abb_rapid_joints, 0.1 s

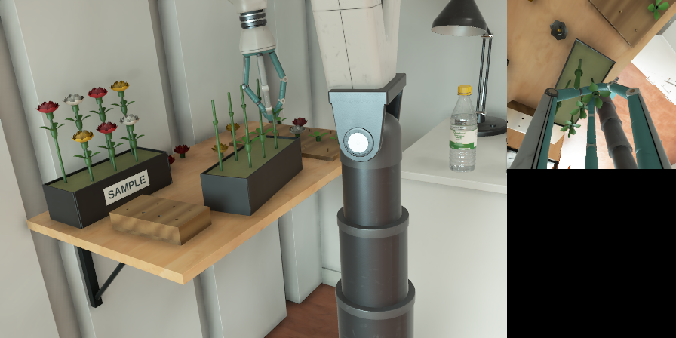R joints 94 77 -108 125 -92 81 50, 318 -285 163, -10 2 -100, -99 4 10, 7, tips 0 -3 198, 11 6 200, -13 7 200. Torso joints 506. Base. Camera -235 845 498, 45 -82 -35, -89 -44 -10
MoveAbsJ [94.4,76.7,-107.7,124.8,-92.3,81.3,50.4], vmax, fine, tool0;
g_MoveTo 6.7;
Set_thumb [0.0,-2.8,198.5];
Set_index [10.6,5.8,199.9];
Set_middle [-12.5,7.0,199.6];
Set_torso [505.7];
Set_base [0.0,0.0,0.0];

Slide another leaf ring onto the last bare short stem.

MoveAbsJ [92.6,75.9,-109.5,124.0,-94.5,78.4,50.6], vmax, fine, tool0;
g_MoveTo 0.0;
Set_thumb [0.0,-0.5,197.7];
Set_index [5.0,3.5,198.0];
Set_middle [-7.7,5.3,198.4];
Set_base [0.1,0.0,0.0];
